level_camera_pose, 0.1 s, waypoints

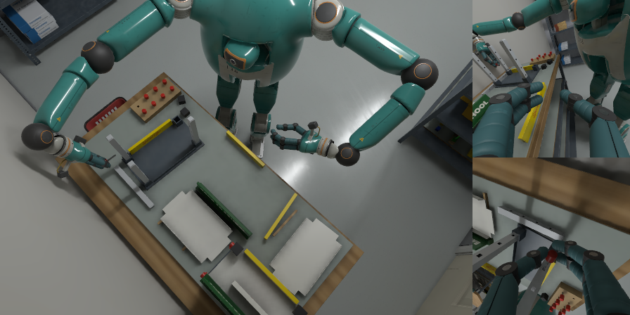R -415 982 331, 37 93 0, -86 34 39, 7, tips 0 -13 146, 12 9 146, -12 13 147. L 153 969 443, -85 27 45, 52 36 77, 25, tips 0 22 145, 12 -20 147, -12 -21 146. Base. Camera 1092, 1 94 34, 100 -1 0
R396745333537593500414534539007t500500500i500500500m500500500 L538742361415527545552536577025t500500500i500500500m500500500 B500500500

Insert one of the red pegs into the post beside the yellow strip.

R396747333537593500415534540000t500502499i500501500m500496498 L538742361415527545552536578025
